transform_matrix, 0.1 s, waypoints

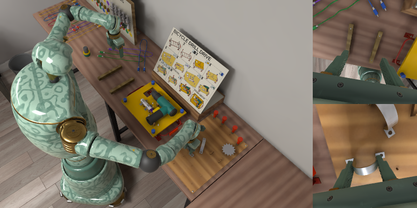R 550 -333 31, 0 0 -100, 42 -91 0, 51. L 406 301 226, 1 0 -100, 27 -96 0, 72. Base. Camera 161 -829 1349, 22 52 -83, 92 -40 0
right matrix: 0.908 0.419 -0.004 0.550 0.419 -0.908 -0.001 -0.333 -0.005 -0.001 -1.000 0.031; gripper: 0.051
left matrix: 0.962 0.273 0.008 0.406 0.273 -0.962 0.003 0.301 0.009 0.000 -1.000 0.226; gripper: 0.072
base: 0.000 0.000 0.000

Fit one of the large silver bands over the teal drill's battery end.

right matrix: 0.908 0.419 -0.003 0.546 0.419 -0.908 -0.001 -0.320 -0.004 0.000 -1.000 0.100; gripper: 0.042
left matrix: 0.962 0.274 0.014 0.405 0.273 -0.962 0.011 0.301 0.017 -0.006 -1.000 0.226
